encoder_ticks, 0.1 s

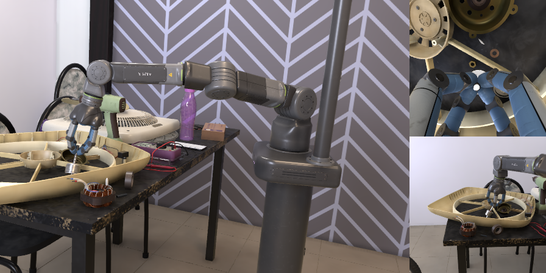R joints -40 75 -63 35 -120 -73 34, 704 281 88, 25 4 -97, -88 43 -21, 6, tips 0 -12 144, 10 0 144, 0 11 144, -11 -1 144. Camera 251 1502 426, 5 -98 -21, -99 -7 8
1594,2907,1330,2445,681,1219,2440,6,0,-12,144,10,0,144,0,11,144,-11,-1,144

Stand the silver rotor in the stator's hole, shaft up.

1579,2902,1328,2439,683,1222,2459,0,0,-10,143,8,-1,142,-2,7,142,-7,1,143
